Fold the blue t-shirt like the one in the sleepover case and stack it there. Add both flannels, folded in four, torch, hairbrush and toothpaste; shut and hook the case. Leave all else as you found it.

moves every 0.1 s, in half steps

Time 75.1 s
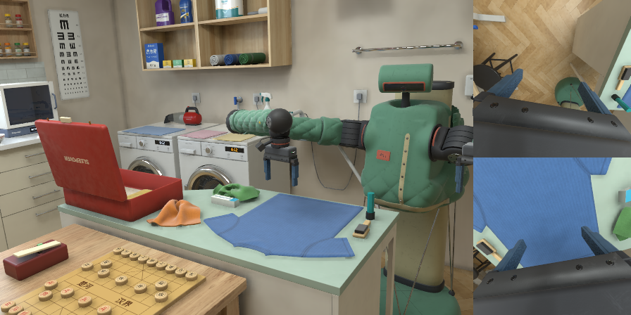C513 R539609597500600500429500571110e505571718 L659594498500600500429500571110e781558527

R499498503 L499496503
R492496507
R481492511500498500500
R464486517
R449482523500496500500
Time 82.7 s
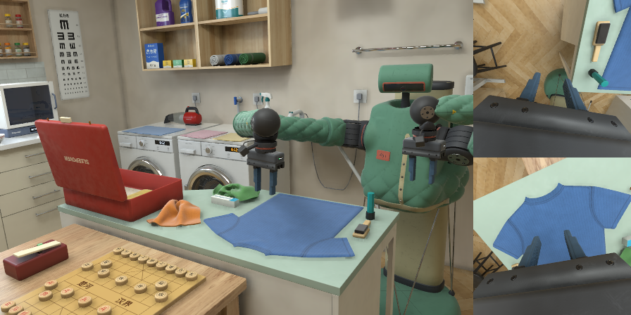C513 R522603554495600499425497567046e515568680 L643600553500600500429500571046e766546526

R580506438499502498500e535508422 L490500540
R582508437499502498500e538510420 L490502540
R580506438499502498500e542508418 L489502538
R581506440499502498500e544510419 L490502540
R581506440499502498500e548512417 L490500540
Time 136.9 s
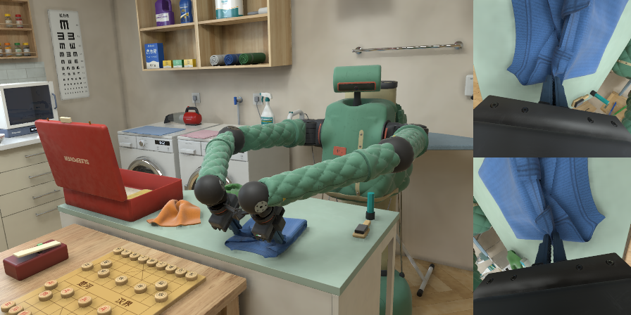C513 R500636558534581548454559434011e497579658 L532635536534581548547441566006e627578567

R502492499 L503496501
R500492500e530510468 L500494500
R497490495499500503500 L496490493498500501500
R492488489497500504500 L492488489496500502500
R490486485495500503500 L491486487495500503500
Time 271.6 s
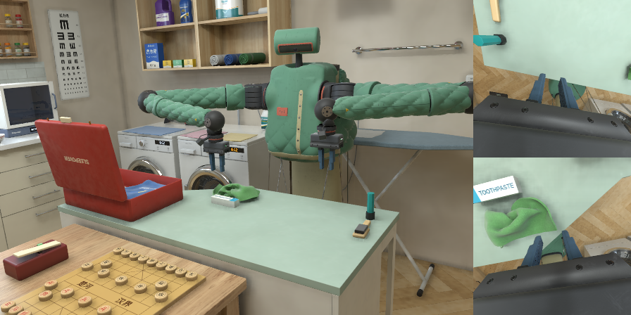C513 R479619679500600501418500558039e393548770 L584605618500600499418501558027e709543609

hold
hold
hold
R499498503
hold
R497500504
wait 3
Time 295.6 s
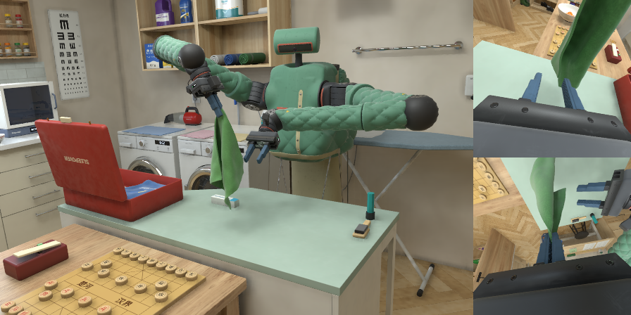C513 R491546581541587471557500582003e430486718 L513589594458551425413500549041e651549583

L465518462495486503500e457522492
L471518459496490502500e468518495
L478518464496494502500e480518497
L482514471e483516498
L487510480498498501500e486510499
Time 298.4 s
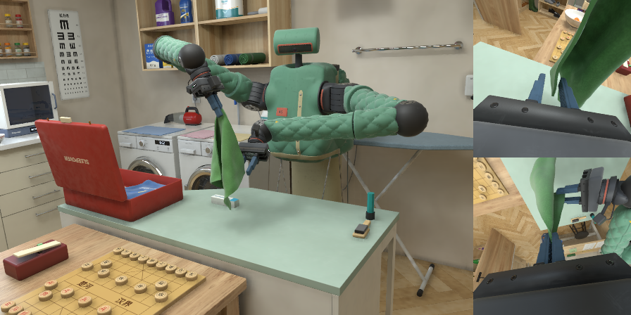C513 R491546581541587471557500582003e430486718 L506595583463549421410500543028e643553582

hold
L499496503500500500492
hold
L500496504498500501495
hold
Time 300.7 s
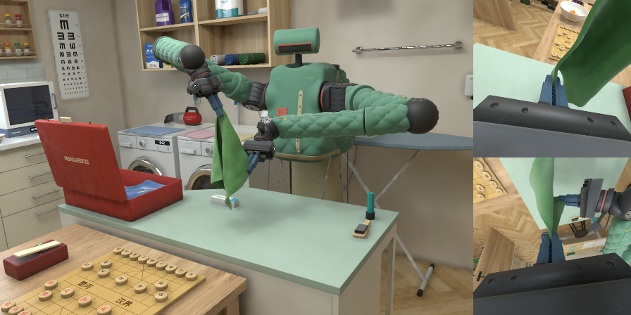C513 R492546582542586471557500582003e429486719 L510593581457554428414500552003e652552583

R502498508 L525484491511524494500e564482513
R503498510498500496500e498514488 L529482491511526492500e566480516
R503500510496500497500e495518491 L533484489511528492500e567480518
R503498510496500497500 L531480490510528490500e561482519
R503498510498500496500 L529480491512530489500e556482519
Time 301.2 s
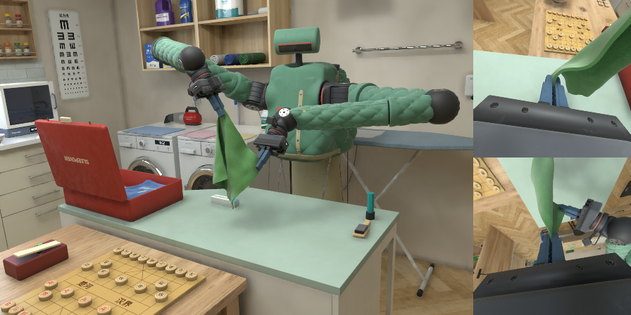C513 R493546584544584469557500582003e427487721 L518590578446564445429501571003e670546588

R504500511498500496500 L527480492512528489500e544482517
R503500510497500495500 L527478492509528488500
R506500511 L527478495509528488500
R504502511498500496500 L526480493508530486500
R506498511496502497500 L525478491508530486500
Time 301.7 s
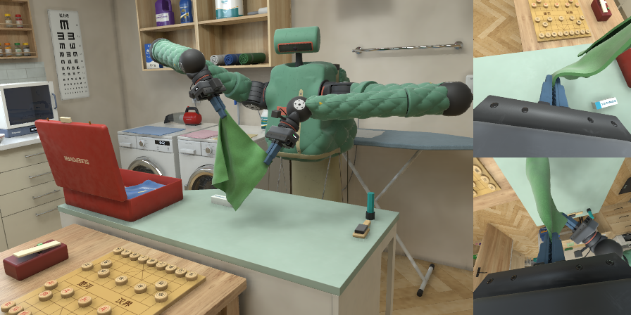C513 R494547586547582468557500582003e425489723 L524585575442573464448500585003e682541593

R504502511495502496500 L526480493507530485500
R506504511497500495500 L525478491507530485500
R506506511497500495500 L524480489507530483500
R506510511497500495500 L523482488507530483500
R506512511 L523484488504530482500e488490495
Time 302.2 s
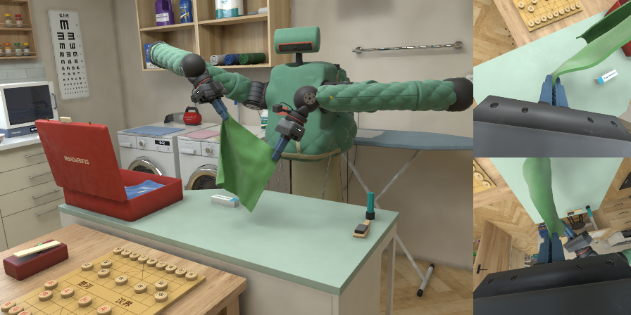C513 R496550588550579465557500582003e422491725 L531581571447584487475500597003e686538595

R508512510496500497500 L521484488504530482500e483486493
R508512510495500496500 L520482491504530482500
R506514511497500495500 L520480491502530483500
R506514511497500495500 L519482492501530481500
R508514511 L516484491499528482500
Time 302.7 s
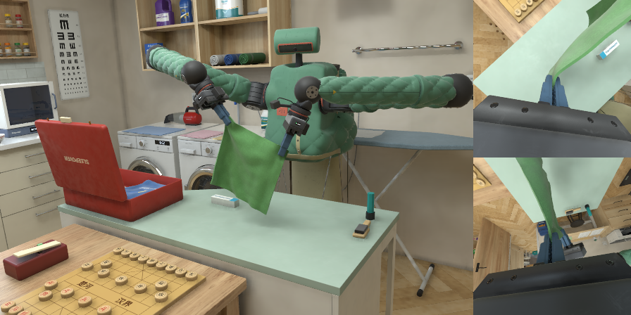C513 R498554589553576463557500582003e420495726 L537577568460592501502500600003e683534594

R508514511498500496500e499514489 L513484495498526483500
R508514511498502496500e499514489 L514484497497526481500
R508514510496502497500 L512482498497526481500
R506514511496500497500 L511484499498526483500
R506514511498500496500 L511484499496524484500
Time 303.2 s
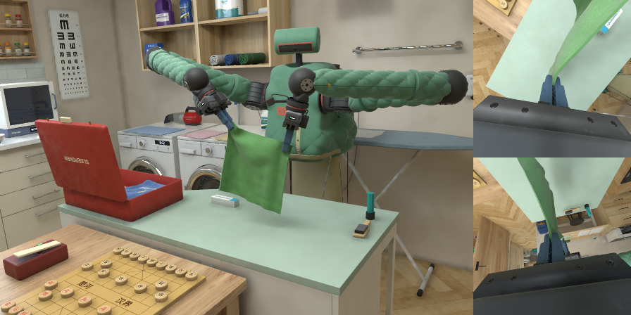C513 R500559591555574461557500582003e418497727 L540574566475597507526500597003e677531592

R506514511498500496500 L511484499496524484500
R508514511498500496500 L510484501493522483500
R508516511 L510484501493522483500e467484490
R508518510498500496500 L510484501494522485500e468480492
R508518510 L508486502492522486500
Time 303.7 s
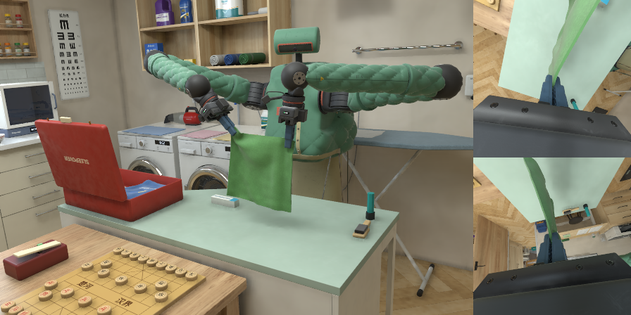C513 R502564593557572460557499582003e416500728 L543570566490599505545500589003e672527591

R506516511 L506488503493518488500
R505512509497500499500 L506488503494516489500
R504510507 L506488503495514491500
R504508507 L503490505495512491500
R503504505499502498500 L500492504496508493500
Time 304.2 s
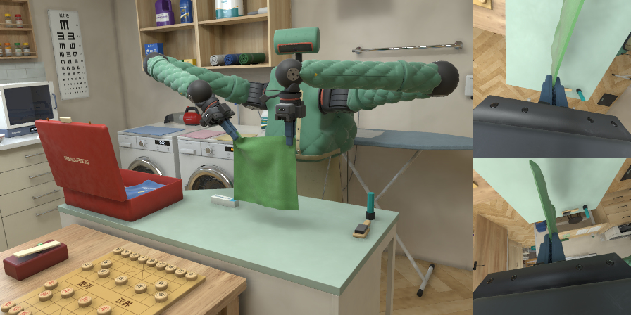C513 R503567594558571460557500582003e415503728 L544569566499600501556499583003e669524590

R501504506 L500494504496506497500
hold
R500498504
hold
hold
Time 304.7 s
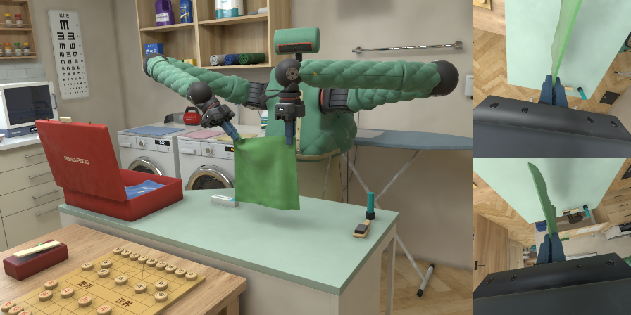C513 R503568594558570459558500582003e415503728 L544568566500600500557500582003e669524590

hold
hold
hold
hold
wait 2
R501498502 L500496500
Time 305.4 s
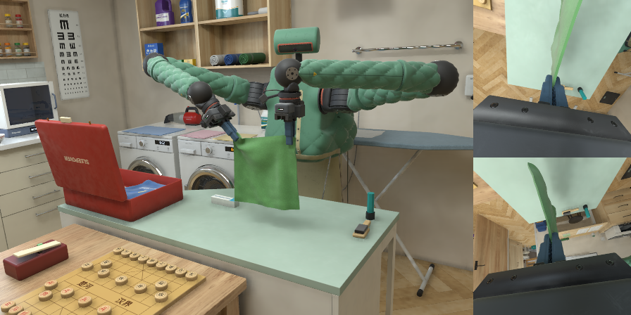C513 R503568594558570459558500582003e415503728 L544568566500600500557500582003e668524590

R504502498 L503500496
R507506496 L506504494
R509508495499498498500 L511508494
R511510494 L514510492
R511514492496500497500 L516512491
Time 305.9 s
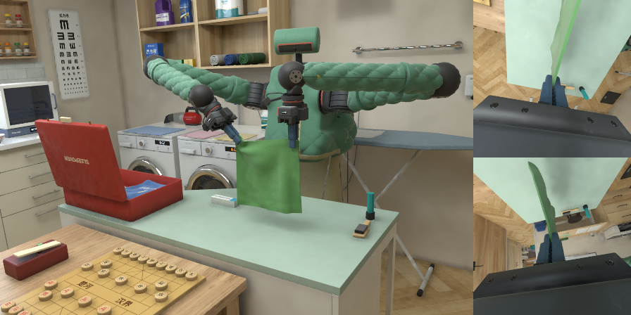C513 R506571592559570460557500582003e415505726 L547571563500600500557500582003e670525591

R513516491496502497500e504524475 L516516491
R514522492498502496500e505526472 L518522490
R512524493498500496500e505530472 L515524490
R511526494e503534473 L515526490
R509526495 L512526493
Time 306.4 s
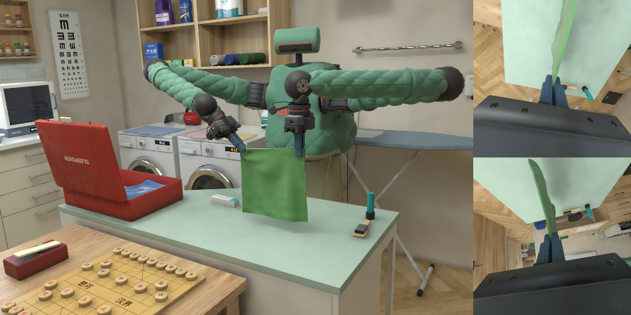C513 R509578590561567458557500582003e416509721 L551578560500600500557500582003e674528591

R508526498 L510526497
R507530501497500499500 L507528501
R505530504 L506528503
R505532509496502502500 L507530508496500502500e499512498
R509532513494502506500 L509532513493500504500e510514501
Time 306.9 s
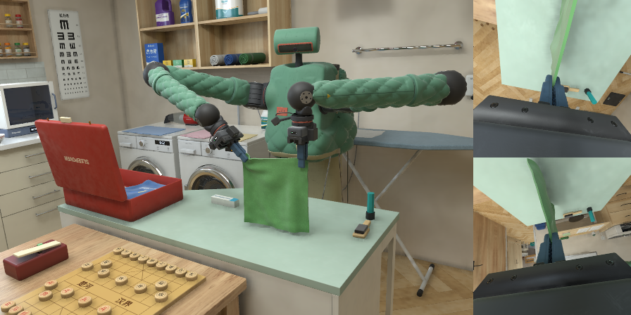C513 R511587590560567456557502582003e416513719 L553587560499600499557502582003e676531592

R513534520492500507500 L513532520491500505500e514514504
R515534524490500508500 L517534523489500506500
R513536525490500508500 L515536524490502508500
R513534525490500508500e514488483 L513532525490502508500
R516534525489500508500e521474480 L517532527489500508500
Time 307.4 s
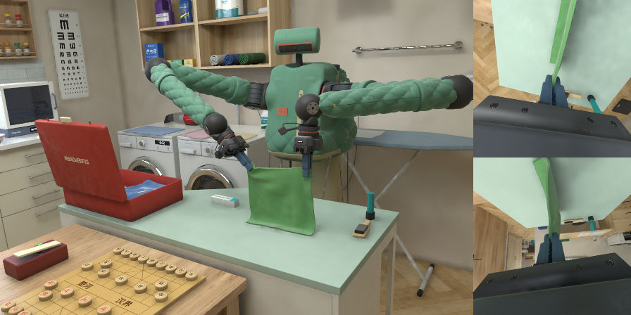C513 R515597595556566451557512581003e418509718 L557596565493599490557512581003e684535595

R520534528485500510500e532456476 L518532529485500510500
R523534533485500510500e549440469 L522532531485500510500
R524532535485500510500 L524532535487500509500
R523530538487500509500 L523532538487500509500
R523528538491500509500e585432451 L522528536489500508500
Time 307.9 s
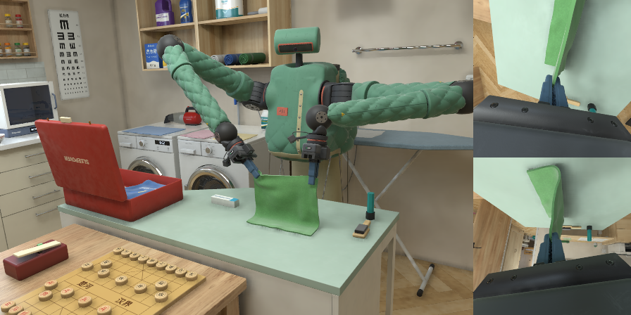C513 R521606603551564443555527579003e435486711 L563606574484596478555527579003e695541600

R522530536492500507500e567460456 L522528536491500505500
R520528537496502505500e546486463 L521526534495500503500
R518528538e531500469 L519526535
R519524535498500501500e532500471 L522524536
R525524537e531504469 L525524537
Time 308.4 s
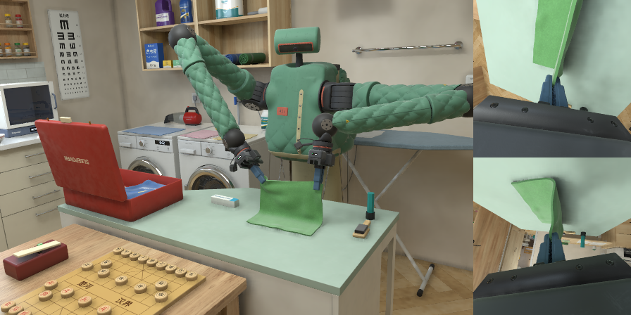C513 R526614612549563440554531578003e450477703 L569613582483595475555531578003e702544604

R526522538500500500500e528504471 L525522537
R526520538502500499500e522508474 L526518538502500499500
R526522538504500498500e518512474 L524518539504500498500
R522518536e507516480 L521516534
R520514532504500498500e502518483 L519514531503500496500
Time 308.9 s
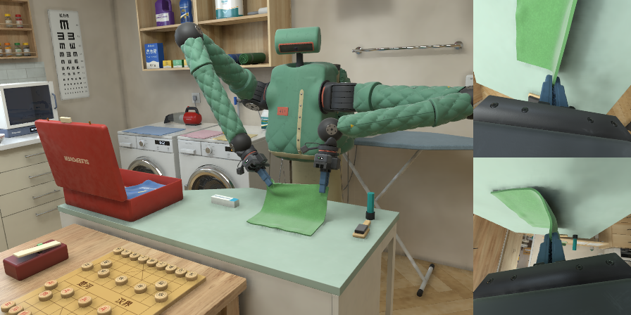C513 R533619621550564442555529579003e457475698 L575619591484596477555529579003e708547608

R515510528e498518488 L517512527503500496500
R512508523504500498500e499514489 L512508523504500498500
R510506518e497516490 L510504518
R509502513502500499500e495516491 L508500514502500499500
Re494514494 L505498509
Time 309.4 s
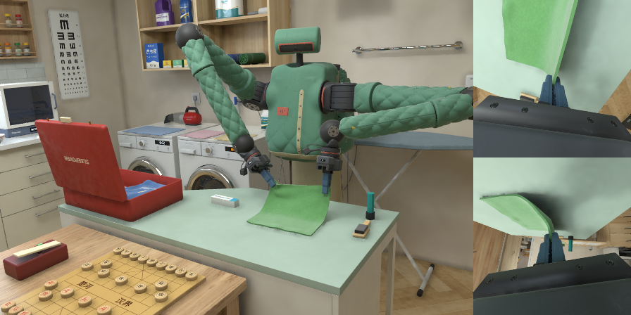C513 R536622625551565443555526579003e458477696 L578621595485597479555526579003e710548610

R500498504
hold
hold
hold
R497494499503500496500 L496496497501500497500
R494494494506500494500e457532510 L492496490504500495500
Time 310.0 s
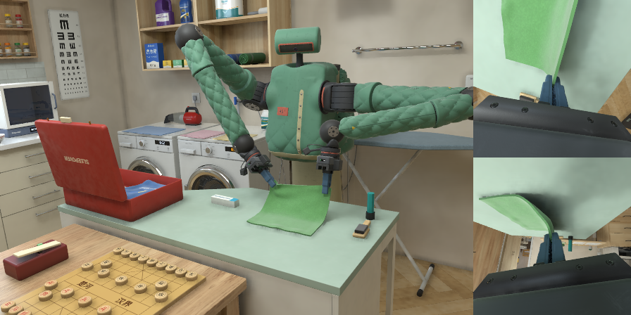C513 R536621625551565444555525579003e456478697 L578621595486597479555525579003e710548609

R488494486510500492500e441544517 L488494486510500492500
R484492479513500491500e422560524 L485492481513500491500
R482492476517500489500e397586533 L480492477517500489500
R478492473520500487500 L480494472519500485500
R477494471520500487500 L478494473521500484500
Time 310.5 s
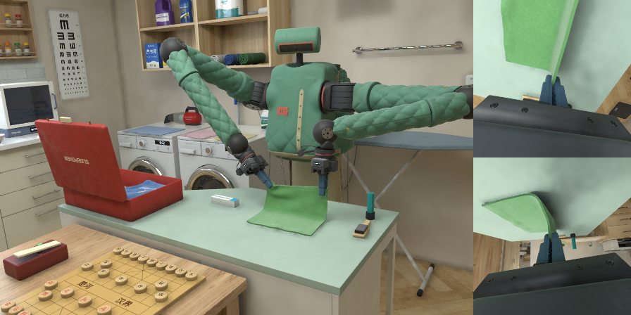C513 R532620619557567453557509582003e436492705 L574620589495600492557509582003e701545603

R477496471520500487500 L479494475520500487500
R481496474518500488500 L482496476518500488500
R482498476518500488500 L485500476518500488500
R483504477518500488500 L485504476517500486500
R483510477518500488500 L485510476516500487500
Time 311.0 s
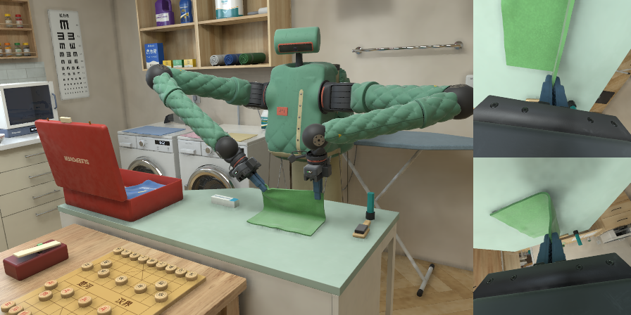C513 R526621611565568465557488581003e419518712 L569621582507599510557488581003e688544596

R483514477517500489500 L483514477517500489500
R483516477516500491500 L484516479517500489500e440502474
R484516479516500491500 L484516479513500491500
R486516478513500491500 L486516478512500489500
R487516480513500491500 L485516481513500491500
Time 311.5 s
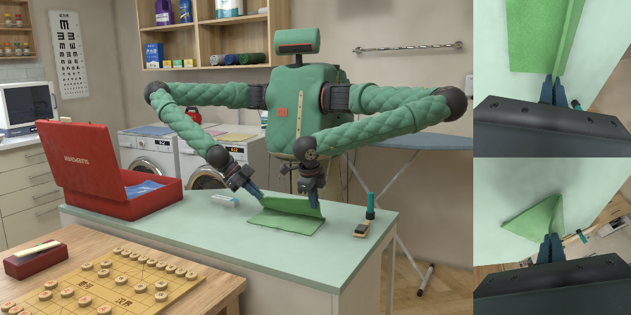C513 R522626604571566475555471579003e416535712 L565626575517596523555471578003e676545590

R487516480512500493500e503572485 L485516481511500492500
R487516480512498493500e502578487 L485516481510500492500e463508486
R486516483512500493500e506570485 L488516482510500492500
R486518483511500494500e511556483 L486516483510500492500
R486514483509500495500 L486512483508500493500
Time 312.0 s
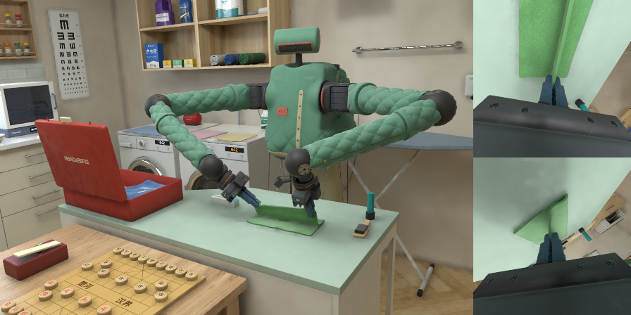C513 R519630599575564482552460575003e416549710 L561631570523592532553461575003e666547587

R486514483509500495500 L488514482508500493500
R488512482506500494500e514552483 L488514482508500493500
R489512483506500494500e513560486 L487512484506500494500
R488514486507500496500e515558485 L488510486504500495500
R489510488505500497500 L489510488505500497500
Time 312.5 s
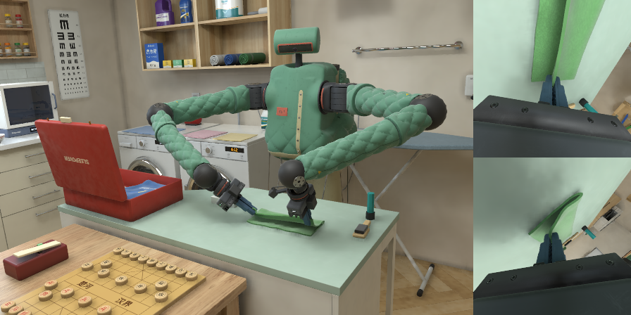C513 R515636593578562487550452572003e418559708 L558635565528588539550452572003e657549585

R492506489504500498500 L490506490504500498500
R493504495 L494504494
R496502497502500499500 L495500496
R496498500 L497498499502500499500
hold
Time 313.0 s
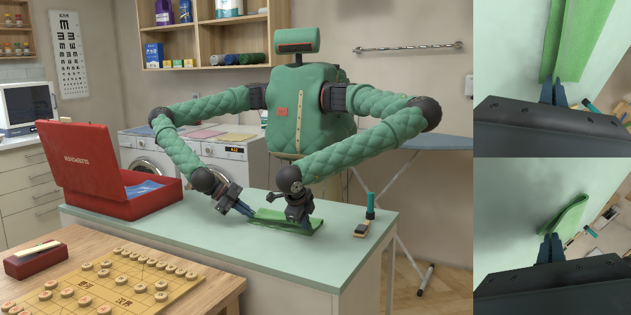C513 R513637591578561489549450571003e419562707 L556637562528587541550450571003e654551584

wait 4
L501494502
hold
hold
hold
R499498503500500500516 L501496502500500500516
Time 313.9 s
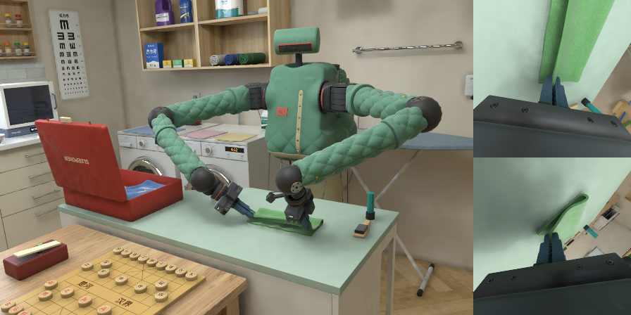C513 R513637591578561489549450571003e419562707 L556637562529587541550450571003e654551584

hold
hold
hold
R501496502
hold
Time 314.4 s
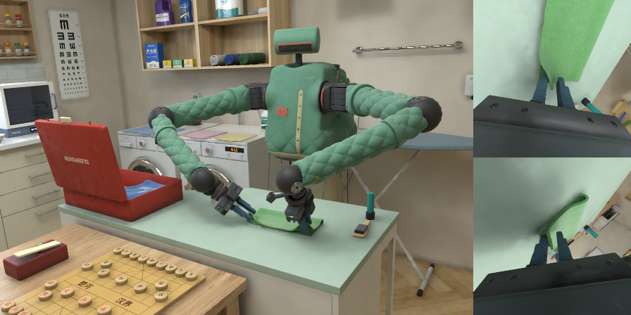C513 R513637591578561489549450571019e419562707 L556637562529587541550450571019e654551584

hold
R499496503
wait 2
R493492504 L496492500
R484486504 L494486497497500499500
R474478503 L492478493
R469474501 L490472490
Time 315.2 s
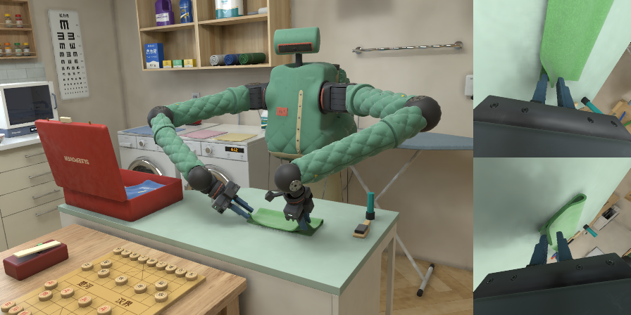C513 R511636591578561489549450571019e418561708 L555636561529587540549450571019e653550584

R462468505499500503500e502508495 L486464487498498501500e469490494
R456462511498498505500e494478506 L483460489496496500500
R449454519498496513500 L478460498488490500500
R445446528498494517500 L477464508483484498500
R445442532498492522500 L479468516479482500500
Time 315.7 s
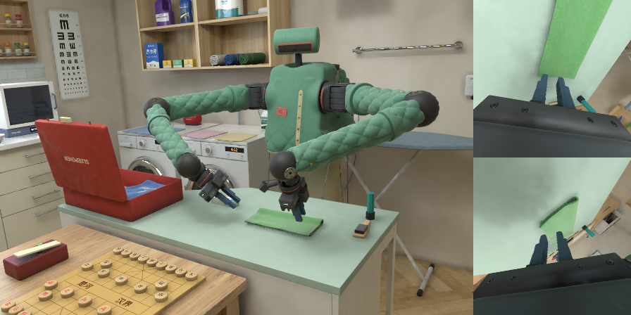C513 R500627593575566490551454573019e414550714 L551627559527589537545454577019e652545583

R444444535499492523500 L482478521478480498500e490486499
R446444534500492525500 L483482523478480498500e490486499
R449450532499494523500 L484484520481482499500e486486499
R469468522499496514500 L491490512488488500500e487500498
R488486511 Le485504497
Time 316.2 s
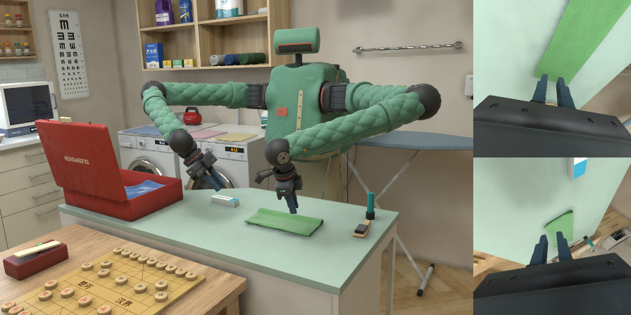C513 R485613602560580492555466576019e410533721 L546622563523594524530470590019e653541584

hold
hold
R478474514500496509516 L492490511491492500516
R456452528499492519500e501456511 L486482521482484501500
R448446535495484523500e501450515 L484478525479482500500
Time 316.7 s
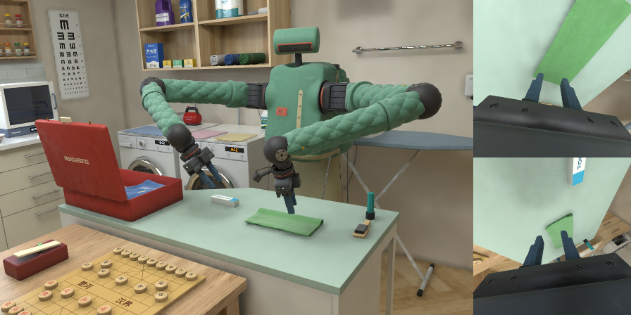C513 R481609604555583494555469578035e410527724 L544621565521596519525475594035e654539584

R456456536492478523500e500466513 L485478522479480500500
R471474530491472516500e500488504 L484480520478480498500
R480488522490466510500e501502497 L483482519478480498500
R486496519489464508500 L482482521478480498500
R488494520489466508500 L484482520481480499500
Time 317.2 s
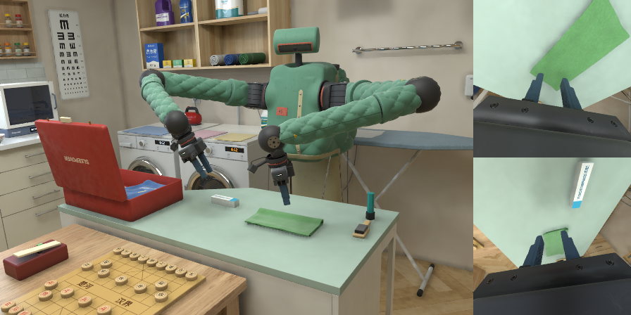C513 R473603611544590499536484592035e409521728 L541617570520598504507494600035e652535584

R490492524487466509500 L484480525479480500500
R488492525487466509500 L484482525481478499500
R489492522487466509500 L480488527485476501500
R488494520489464508500 L477494529488474502500
R488496520490466510500e501504497 L477502529493474504500e465500494
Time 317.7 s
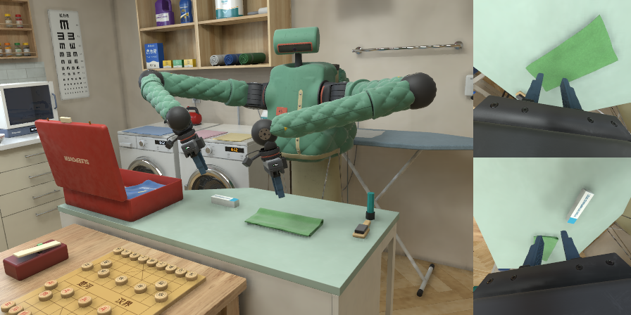C513 R470601616536593501505497600035e407522732 L536614576520598493486510598035e648532584

R487494518489466508500 L475504530496474505500
R488492520487466509500 L474504532496472505500
R489494522487466509500 L475506534494472506500
R488492520489466508500e497504504 L476506531494472506500
R488492520489466508500e497504504 L476506531496472505500
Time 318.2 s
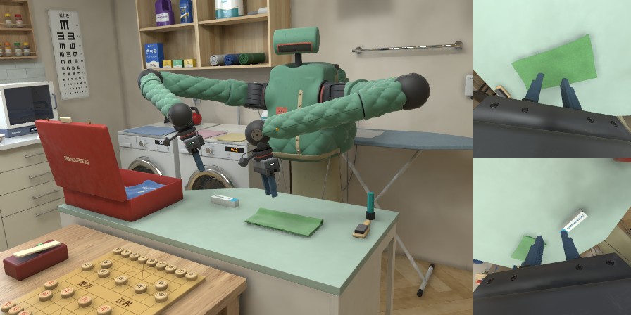C513 R467601621528596501474507596035e406520736 L529616583517598493461513591035e643532583

R488494520487466509500e497504504 L475504530496472505500
R488496520487466509500 L473506531494472506500
R487494518489464508500 L473506531494472506500
R487492518490466510500 L476506531497474506500
R488492520488466511500 L476504531497472506500
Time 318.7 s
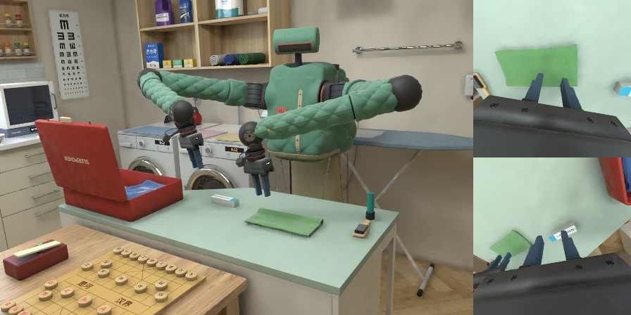C513 R464600625520598498445513582035e404520741 L522618591515599493439514578035e637533582

R492492518487466509500 L478504530496472505500e462504498
R491492516490468508500 L479504528496476505500
R493494515492472507500e497504506 L479502525496478505500
R493494513492478507500 L486502519496482505500
R496494509493482504500 L488502516497486504500
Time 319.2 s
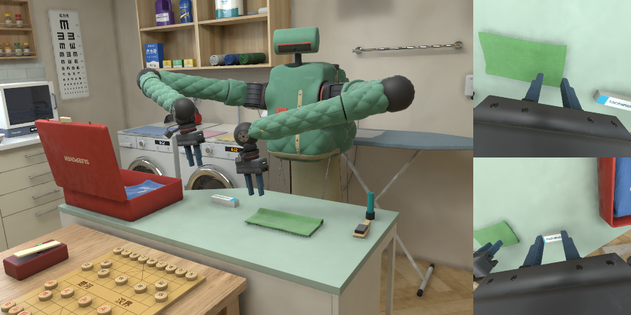C513 R461599629514599493424515563035e402520746 L517620597512599492423514562035e631533582

R498496508495486503500 L491502512499488503500
R498496505496490502500 L494500510498492501500
L497498506498496501500
hold
R501498502
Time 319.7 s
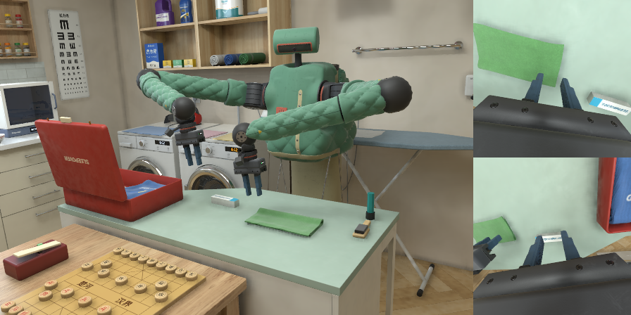C513 R461598630513599491419516556035e401520748 L515621599511599492419514557035e630534582

hold
hold
hold
L503498501
R503496501
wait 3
L501506502
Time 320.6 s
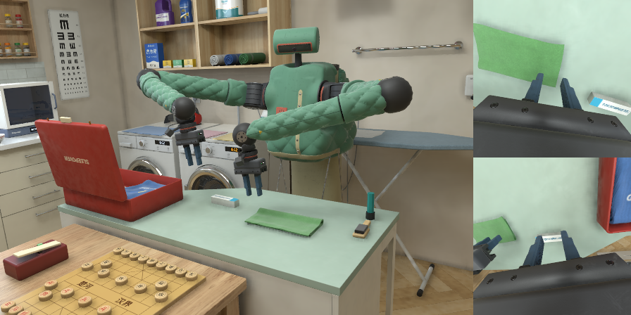C513 R461598630513599491419516556035e401520748 L515621599511599492419514557035e630534582

L501516502
L503528501500498500500
L503536501
L503548501e485526497
L503554501500498500500
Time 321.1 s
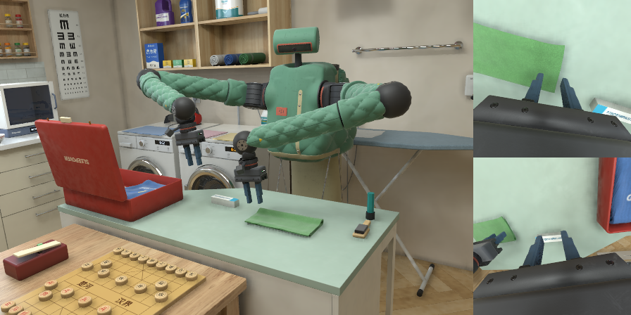C513 R461598630513599491419516556035e401520748 L515629599511599492419514556035e629538582

L504552503
L504544503
L503530501
L503522501
L503510501
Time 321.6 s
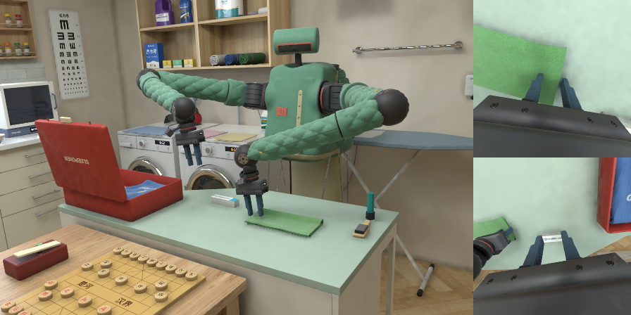C513 R461598630513599491419516556035e401520748 L516640599512599492418514556035e627544581

hold
hold
L501496502500498500500
L501498502
L503502501
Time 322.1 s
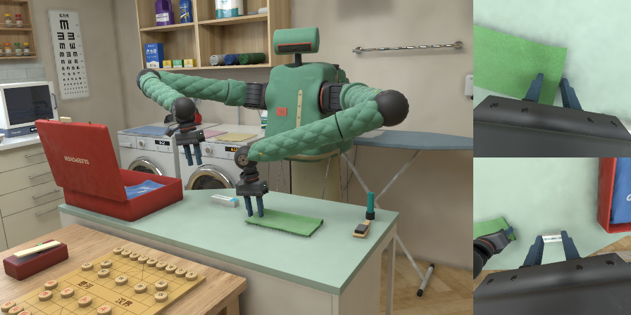C513 R461598630513599491419516556035e401520748 L516641599512599493418514555035e627544581

L503504501
L503504501
L501504502
L503504501
L503504501
hold
